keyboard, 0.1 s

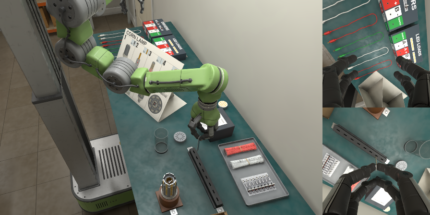R 141 697 540, 1 100 0, -81 1 59, 0, tips 18 -6 146, 18 7 146, -18 6 145, -18 -5 146. L -165 618 1378, 9 99 -4, 99 -10 -8, 80, tips 18 48 147, 18 -48 147, -18 -48 147, -18 48 147. Base. Camera 1656, -1 72 69, 100 1 0

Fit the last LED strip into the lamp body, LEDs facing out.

R> a6 r7 s14 e11
